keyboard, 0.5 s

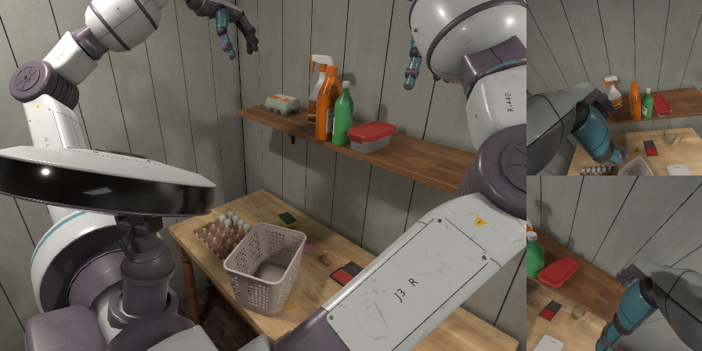R 376 149 782, 0 100 0, 79 0 62, 119, tips 21 -14 152, 30 130 154, 6 130 155. L -66 100 1043, 36 92 -18, -60 8 -79, 75, tips 22 -10 153, 30 -106 155, 6 -105 154. Camera 1781, -1 45 89, 100 3 0

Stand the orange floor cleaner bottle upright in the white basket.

L> d80 f16 w56 k9 q10 l15 x4 thumb 0 -2 0 index 1 3 1 middle 0 2 0
